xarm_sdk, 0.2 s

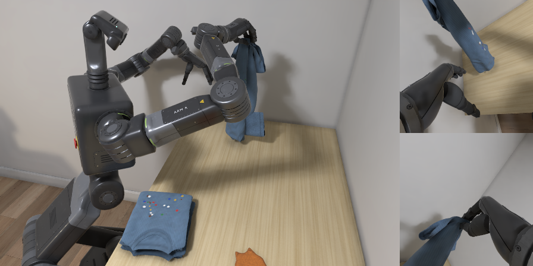R 591 15 476, 74 17 -65, 64 15 76, 0, tips 16 36 125, 21 51 126, 5 50 127, -12 47 122, -28 49 109. L 455 184 264, 0 0 -100, -92 39 0, 96, tips 15 12 123, 21 -106 124, 4 -106 125, -13 -107 122, -28 -104 102. Base. Camera -55 -959 791, 35 77 -54, 91 -42 -1
right.set_servo_cartesian([591.0, 15.1, 476.3, 130.9, -0.1, 103.2])
right.set_gripper_position(0)
right.move_thumb(16.1, 36.2, 124.5)
right.move_index(20.9, 51.0, 125.8)
right.move_middle(5.0, 50.2, 126.8)
right.move_ring(-12.4, 47.2, 121.9)
right.move_little(-28.1, 48.9, 109.5)
left.set_servo_cartesian([454.9, 183.5, 263.8, 179.9, -0.1, -113.2])
left.set_gripper_position(850)
left.move_thumb(15.1, 12.0, 123.1)
left.move_index(21.1, -105.7, 124.2)
left.move_middle(4.0, -106.2, 125.3)
left.move_ring(-12.5, -106.9, 121.5)
left.move_little(-28.1, -104.4, 102.2)
base.move(0.0, 0.0, 0.0)

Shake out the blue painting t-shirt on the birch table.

right.set_servo_cartesian([582.2, -0.2, 445.7, 132.7, -0.2, 103.7])
right.move_thumb(20.6, 75.4, 104.0)
right.move_index(18.6, 28.2, 115.2)
right.move_middle(4.9, 37.4, 119.2)
right.move_little(-27.9, 49.2, 109.4)
left.set_servo_cartesian([455.0, 183.3, 263.8, 179.9, -0.1, -113.2])
base.move(0.1, -0.1, 0.0)
